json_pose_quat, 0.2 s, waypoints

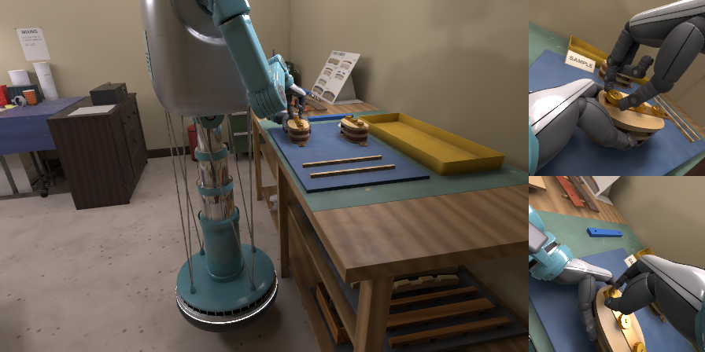R 350 -27 951, -1 1 -100, 98 18 0, 9, tips 15 30 124, 15 65 126, 7 45 63. L 340 -62 901, -25 -92 -31, -97 24 6, 71, tips 16 -3 125, 22 -90 125, 4 -87 125. Base. Camera -218 -1164 1266, 32 85 -41, 93 -37 -5
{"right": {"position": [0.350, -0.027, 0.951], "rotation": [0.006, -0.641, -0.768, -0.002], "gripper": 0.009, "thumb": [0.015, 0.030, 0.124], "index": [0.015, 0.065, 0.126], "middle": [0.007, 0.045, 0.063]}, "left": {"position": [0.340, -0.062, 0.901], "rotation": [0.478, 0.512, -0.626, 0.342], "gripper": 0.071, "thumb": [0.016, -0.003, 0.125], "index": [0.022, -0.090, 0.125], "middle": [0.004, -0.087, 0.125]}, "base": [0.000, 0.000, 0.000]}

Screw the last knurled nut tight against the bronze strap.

{"right": {"position": [0.351, -0.027, 0.951], "rotation": [0.001, -0.809, -0.588, -0.001], "gripper": 0.000, "thumb": [0.017, 0.039, 0.122], "index": [0.017, 0.052, 0.122], "middle": [0.007, 0.045, 0.062]}, "left": {"position": [0.340, -0.061, 0.900], "rotation": [0.481, 0.515, -0.624, 0.338], "gripper": 0.055, "thumb": [0.019, -0.024, 0.124], "index": [0.021, -0.075, 0.125], "middle": [0.003, -0.084, 0.125]}}
